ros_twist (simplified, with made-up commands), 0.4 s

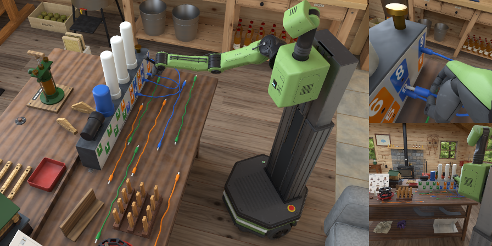R 551 -571 886, 41 -4 -91, -56 -80 -22, 0, tips 17 37 106, 19 54 108, 6 45 62, -10 43 56. Base. Camera 909 976 2345, -22 -61 -76, -94 33 0

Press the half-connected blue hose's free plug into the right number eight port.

twist: {linear: {x: 0.005, y: -0.016, z: 0.027}, angular: {x: -0.01, y: 0.01, z: 0.00}}
gripper: {position: 0.000}
thumb: {thumb_x: 0.000, thumb_y: 0.000, thumb_z: 0.000}
index: {index_x: 0.000, index_y: 0.000, index_z: 0.000}
middle: {middle_x: 0.000, middle_y: 0.000, middle_z: 0.000}
ring: {ring_x: 0.000, ring_y: 0.000, ring_z: 0.000}
cmd_vel: {linear: {x: 0.000, y: 0.000}, angular: {z: 0.000}}
